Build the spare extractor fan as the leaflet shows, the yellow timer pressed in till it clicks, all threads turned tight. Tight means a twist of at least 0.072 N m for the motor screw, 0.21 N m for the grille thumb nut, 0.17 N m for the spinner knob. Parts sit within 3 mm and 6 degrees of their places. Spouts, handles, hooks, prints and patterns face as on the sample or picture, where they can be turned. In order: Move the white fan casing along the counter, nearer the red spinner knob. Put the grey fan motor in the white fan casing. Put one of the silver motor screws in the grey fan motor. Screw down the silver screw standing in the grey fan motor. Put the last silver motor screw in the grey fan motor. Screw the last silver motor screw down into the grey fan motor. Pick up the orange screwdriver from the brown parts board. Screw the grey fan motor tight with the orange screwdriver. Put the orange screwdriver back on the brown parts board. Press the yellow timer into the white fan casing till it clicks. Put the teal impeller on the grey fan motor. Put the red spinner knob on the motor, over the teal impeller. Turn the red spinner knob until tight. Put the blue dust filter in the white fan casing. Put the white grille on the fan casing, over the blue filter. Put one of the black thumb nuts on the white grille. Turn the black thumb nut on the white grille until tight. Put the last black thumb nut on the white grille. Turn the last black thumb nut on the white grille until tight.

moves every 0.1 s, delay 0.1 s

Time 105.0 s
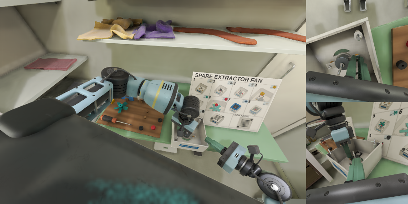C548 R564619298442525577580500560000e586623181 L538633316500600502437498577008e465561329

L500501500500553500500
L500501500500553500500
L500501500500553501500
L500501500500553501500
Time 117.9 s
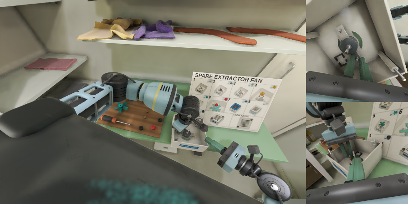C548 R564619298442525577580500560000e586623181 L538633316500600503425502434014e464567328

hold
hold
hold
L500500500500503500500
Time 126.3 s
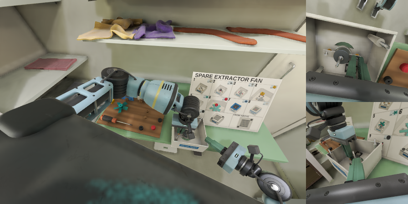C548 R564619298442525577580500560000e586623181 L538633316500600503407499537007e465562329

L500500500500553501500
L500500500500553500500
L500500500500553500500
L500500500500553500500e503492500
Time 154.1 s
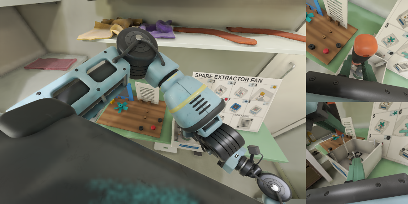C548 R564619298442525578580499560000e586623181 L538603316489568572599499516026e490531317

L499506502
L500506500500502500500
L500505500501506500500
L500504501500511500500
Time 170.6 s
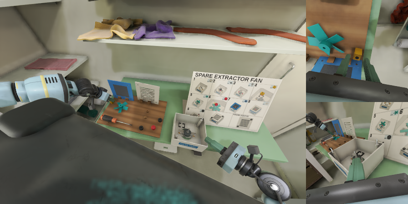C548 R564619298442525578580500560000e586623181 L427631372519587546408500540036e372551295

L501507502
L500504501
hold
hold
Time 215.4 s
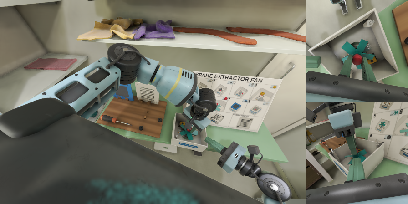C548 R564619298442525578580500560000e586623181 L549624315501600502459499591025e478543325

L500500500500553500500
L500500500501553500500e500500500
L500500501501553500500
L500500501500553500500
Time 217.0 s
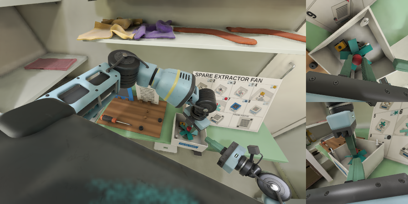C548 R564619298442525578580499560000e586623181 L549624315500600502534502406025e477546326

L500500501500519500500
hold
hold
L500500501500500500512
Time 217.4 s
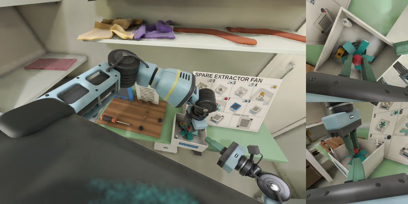C548 R564619298442525578580499560000e586623181 L549624315500600502511502401025e477546326

hold
hold
hold
L501500499500497500500
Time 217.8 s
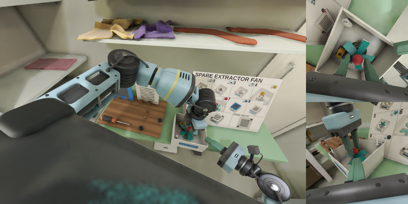C548 R564619298442525578580499560000e586623181 L548624316500600502511502401037e477546326

L501500499500486500500
L500500500500473500500
L500500500500460500500
L500500500500451500500
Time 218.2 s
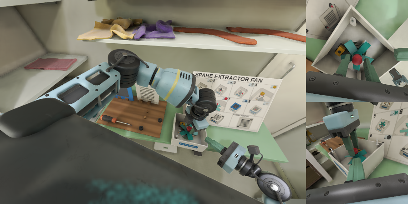C548 R564619298442525578580499560000e586623181 L549624315500600502539502408037e477546326

L501500500500448500500
L501500500500448500500e501496499
L500500500500447500500
L500500500500447499500
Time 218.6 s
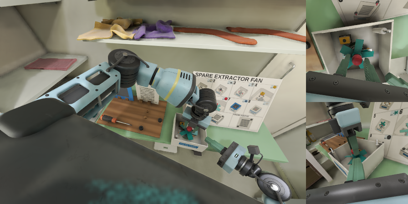C548 R564619298442525578580499560000e586623181 L549623316500600502596501473037e477545326

L500501500500447499500
L500501500500447500500
L501500500500447500500
L501500500500447500500e502495499
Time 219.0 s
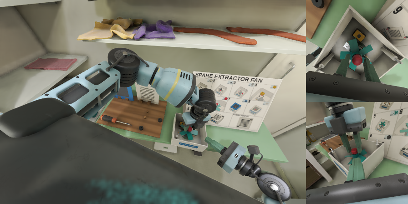C548 R564619298442525578580499560000e586623181 L549624315500600502586499551037e477545326

L500500500500447500500
L500500500500447500500
L500500500500447499500
L500500501500447499500
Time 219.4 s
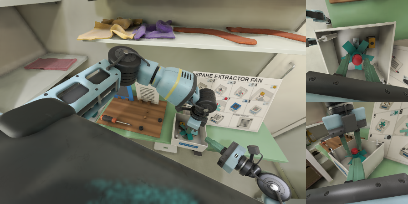C548 R564619298442525578580499560000e586623181 L549624315500600502522498597037e478544326

L500500501500447500500
L501500500500447500500e503495498
L501500500500447500500
L500500500500447500500
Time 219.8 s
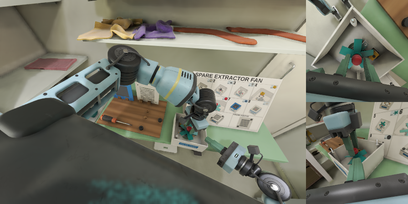C548 R564619298442525578580499560000e586623181 L549624316500600502454498589037e478542325

L500501500500447500500
L500500500500447500500
L500500501500447499500e501494499
L501500500500448499500
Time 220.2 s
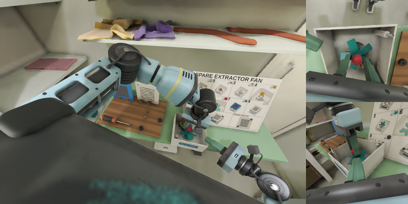C548 R565619298442525578580499560000e586623181 L549624316500600502404500528037e479541325

L500500500499456500500
L500501500499466500500
L500500501500481500500
L501500500
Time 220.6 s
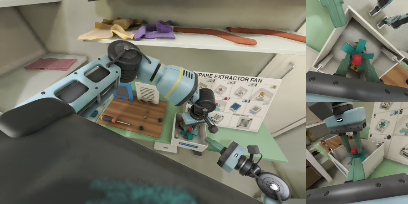C548 R565619298442525578580499560000e586623181 L549624316501600502405501469037e479540325

hold
L500500500500500500482
L500500500
hold
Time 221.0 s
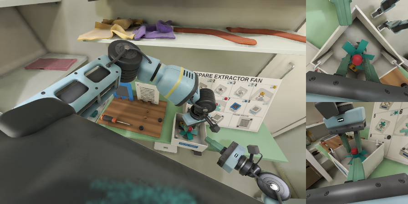C548 R564619298442525578580499560000e586623181 L549624316501600502406501467025e479540325

hold
L500500500500502500500
L500500500500514500500
L500500500500527500490
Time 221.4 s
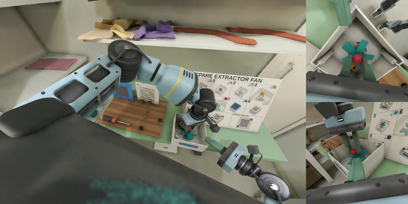C548 R564619298442525578580500560000e586623181 L549624316501600502403501475025e479540325

L500500500500540500500
L500500500500549501500
L500500500500552500500e501501500
L500500500500553500500
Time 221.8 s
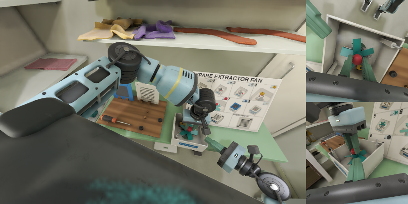C548 R565619298442525578580500560000e586623181 L549624316501600501406500534025e478542325

L500500500501553500500
L500500501501553500500
L500500501501553500500
L500500501501553500500
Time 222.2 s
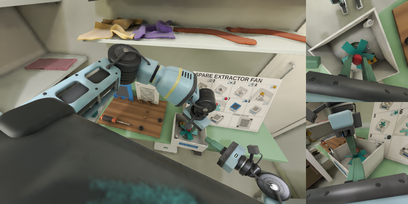C548 R564619298442525578580500560000e586623181 L549624315501600501459499591025e478543326

L500500501501553500500
L500500501501553500500
L500500501501553500500
L500500501501553500500e501499500
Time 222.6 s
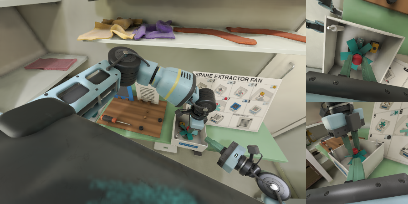C548 R564619298442525578580499560000e586623181 L549624315500600501538499593025e477545326

L500500501501553500500
L500500501501553500500
L500500501501553500500
L500500501501553499500
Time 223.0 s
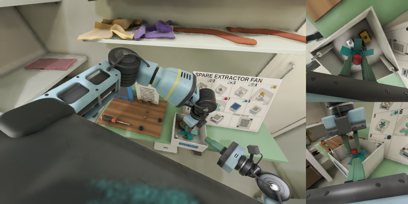C548 R564619298442525578580500560000e586623181 L549624315500600501593500537025e477546326

L500500501501553499500
L500500501500553500500
L501500501500553500500e500498500
L501500501500553500500
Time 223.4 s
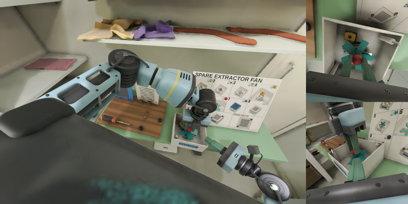C548 R564619298442525578580499560000e586623181 L549624315500600502586501449025e477546326

L501500501500553500500
L500500501500552500500
L500500501500544500500
L501500501500534500500
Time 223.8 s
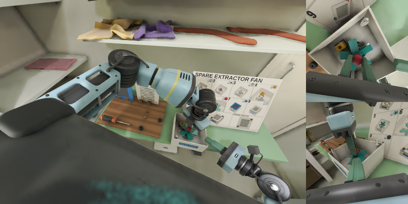C548 R564619298442525578580499560000e586623181 L548624315500600502528502404025e477547326

L501500501500519500500
hold
L500500501500501500500
hold
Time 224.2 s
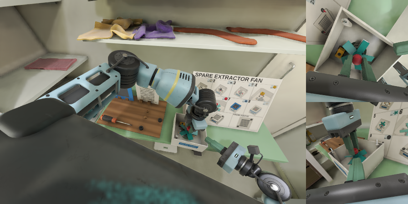C548 R564619298442525578580499560000e586623181 L549624315500600502511502401025e477547326

hold
L500500500500499500511
hold
hold
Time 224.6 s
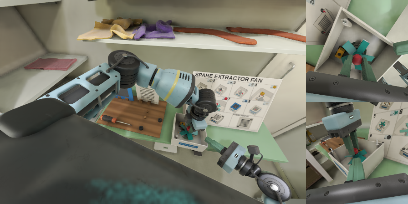C548 R564619298442525578580499560000e586623181 L549624315500600502511502401033e477547326

hold
L501500500500498500500
L501500500500487500500
L500500500500473500500
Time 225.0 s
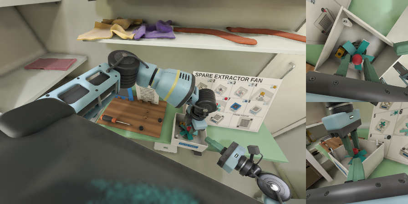C548 R564619298442525578580499560000e586623181 L549624315500600502515502401036e477547326

L500500500500460500500e501496500
L500500500500451499500
L501500500500448499500
L501500501500447500500
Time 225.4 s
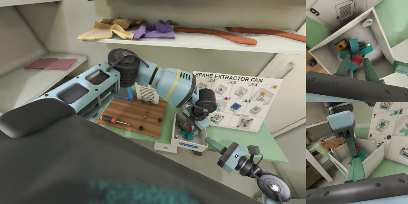C548 R564619298442525578580499560000e586623180 L548624315501600503571501430036e477546326

L500500500499447500500
L500501500500447500500e501497499
L500501500500447500500
L501500500500447500500
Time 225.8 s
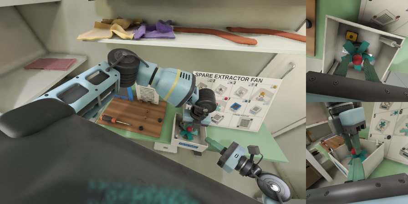C548 R564619298442525578580499560000e586623181 L549624315500600503600500503036e478545326

L500500500500447500500
L500500500500447499500
L500500500500447499500e500496500
L500500500500447500500
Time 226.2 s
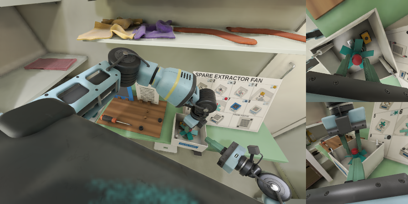C548 R564619298442525578580499560000e586623181 L548624315500600502559498581036e477544326

L501500500500447500500
L501501500500447500500
L500500500500447500500
L500500500500447500500e501495499
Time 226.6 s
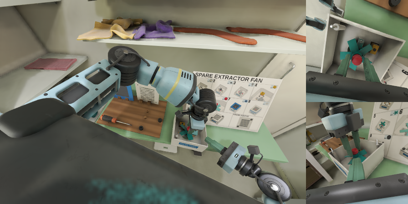C548 R564619298442525578580499560000e586623181 L549624315500600502483498598036e478544325

L500500501500447499500
L501500500500447499500
L500501500500446500500
L500500500500446500500
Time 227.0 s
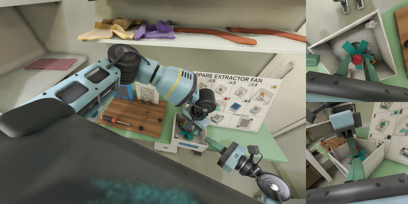C548 R564619298442525578580499560000e586623181 L549624315501600502423499563036e478542325

L500500501500447500500e502494499
L500500501499449500500
L501500500500456500500
L501500500500466500500
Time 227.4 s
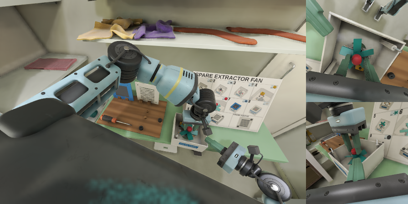C548 R564619298442525578580499560000e586623180 L548624315501600502400501490036e479540325

L500500500500481500500
hold
hold
L501501500500500500482
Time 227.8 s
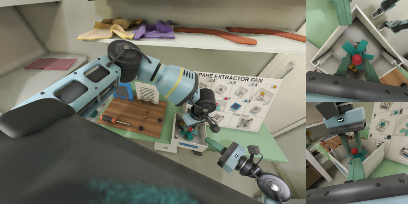C548 R564619298442525578580499560000e586623181 L548624315501600502406501467036e479540325

hold
hold
L500500500
L500500500500503500500
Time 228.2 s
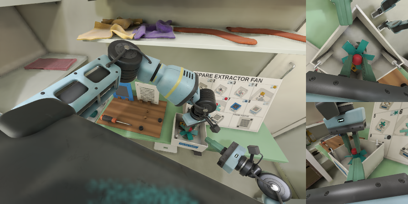C548 R564619298442525578580499560000e586623181 L549624315501600502406501466024e479540325

L500500500500514500500
L500500500500527500490
L500500500500540500500
L500500500500548500500
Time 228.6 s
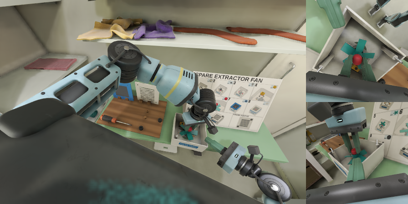C548 R564619298442525578580500560000e586623180 L549624315501600502400501504024e479541325

L500500500500552500500e500501500
L500500500500553500500
L500500500500553500500
L500500500500553500500
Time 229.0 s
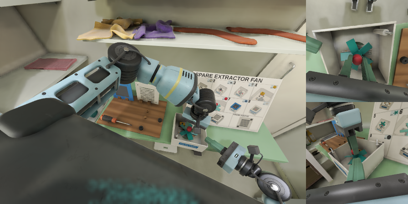C548 R564619298442525578580499560000e586623181 L549624315501600502426499567024e478542325

L500500500500553500500
L499500500501553500500
L499500500501553500500
L500500501501553500500
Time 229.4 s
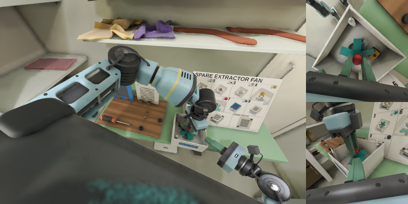C548 R564619298442525578580500560000e586623181 L549624315500600501498499600024e477544326

L500500501501553500500e501499499
L500500501501554500500
L500500501501554500500
L500500501501553500500
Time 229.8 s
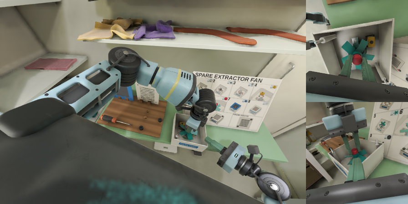C548 R564619298442525578580499560000e586623181 L549624315500600501571499570024e478545326

L500500501501553500500
L500500502501553500500
L501500502501553500500
L501500502500553500500e500498501
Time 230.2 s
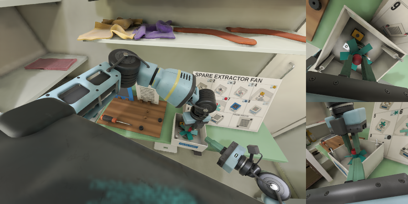C548 R564619298442525578580499560000e586623181 L549624315500600502600500497024e477547326

L501500501500553500500
L500500501500553499500
L500500501500553499500
L501500501500552500500
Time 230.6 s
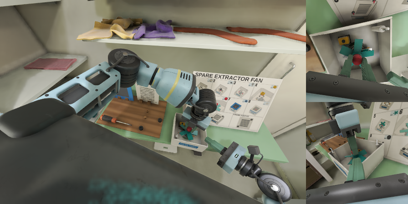C548 R564619298442525578580499560000e586623180 L548624315500600502559502419024e477546326

L501500501500544500500
L500500500500534500500
L500500500500519500500
hold
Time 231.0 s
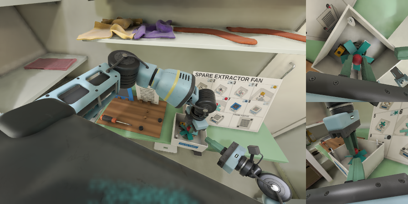C548 R564619297442525578580499560000e586623180 L548624315500600502513502401024e477547326

hold
L500500500500500500512
R501505499 L500500500500498500500
L500500500500487500500
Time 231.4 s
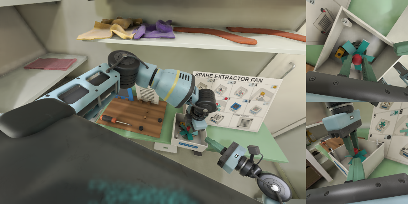C548 R564619298442525578580499560000e586623180 L548624315500600502511502401036e477547326

L501500500500474500500e501496499
L501500500500462500500
L501500500500453500500
L500501500500450500500
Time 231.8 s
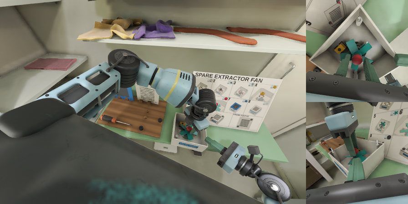C548 R564619298442524578580499560000e586623181 L549624315500600502554502416036e477546326

L500500500500449500500
L500500500500449500500
L501500500500449499500e501496499
L501500500500449499500
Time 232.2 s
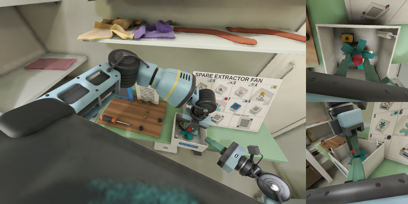C548 R564619298442524578580499560000e586623181 L549624315500600502599500487036e477546326

L501499500500450500500
L500501500500449500500
L500500500500449500500
L500500501500449500500
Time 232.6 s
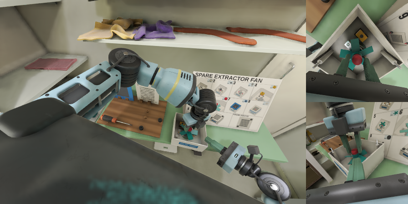C548 R565619298442524578580499560000e586623181 L549624315500600502585499553036e478545326

L500500501500449500500e501496500
L500500500500450500500
L501500500500450499500
L501500500500449499500
